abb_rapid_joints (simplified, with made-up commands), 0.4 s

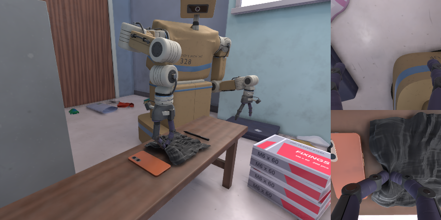R joints 112 46 -106 62 -74 6 5, 524 -454 356, 0 0 -100, -21 98 0, 0, tips 0 -3 146, 0 13 146. L joints 16 -1 1 119 -2 -114 91, 342 280 272, -6 0 -100, 0 -100 0, 126, tips 0 75 146, 0 -74 147. Torso joints 23. Camera 980 -738 646, -81 51 -29, 53 85 1
T_ROB_R: MoveAbsJ [111.9,46.0,-105.5,62.4,-73.9,6.3,5.3], v10, fine, tool0;
T_ROB_R: g_MoveTo 0.0;
T_ROB_R: Set_thumb [0.0,-2.9,145.5];
T_ROB_R: Set_index [0.0,13.0,145.8];
T_ROB_L: MoveAbsJ [16.0,-1.0,1.1,119.2,-1.9,-114.5,90.6], v10, fine, tool0;
T_ROB_L: g_MoveTo 126.1;
T_ROB_L: Set_thumb [0.0,74.6,146.0];
T_ROB_L: Set_index [0.0,-74.1,146.5];
Set_torso [23.4];

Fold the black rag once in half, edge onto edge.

T_ROB_R: MoveAbsJ [125.1,44.9,-116.0,78.5,-74.8,8.3,20.9], v200, fine, tool0;
T_ROB_R: g_MoveTo 0.5;
T_ROB_R: Set_thumb [0.0,19.5,131.1];
T_ROB_R: Set_index [0.0,-21.1,126.3];
T_ROB_L: MoveAbsJ [16.0,-1.0,1.1,119.1,-2.0,-114.4,90.6], v10, fine, tool0;
